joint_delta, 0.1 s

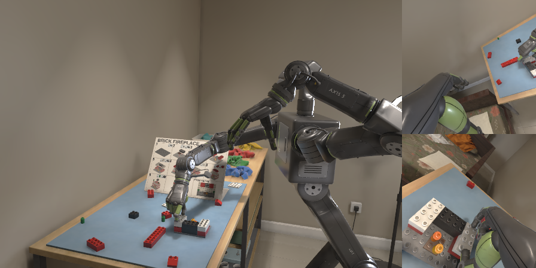R joints 71 11 -89 72 85 -47 -21, 501 93 853, 0 -1 -100, 22 98 -1, 30, tips 16 16 108, 16 78 108, 6 44 64, -10 42 57, -21 41 52. L joints 59 119 -19 123 115 -80 20, 276 403 1228, 0 0 -100, -100 0 0, 96, tips 15 12 123, 21 -106 124, 4 -106 125, -13 -107 122, -28 -104 102. Torso joints 439. Base. Camera 396 1270 1410, 3 -98 -18, -100 -3 3

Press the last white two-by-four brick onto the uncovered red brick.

R508500487499511508500484t500504499i500496499m500500500r500499501l501500500 L498499502499500499500500 B500500500
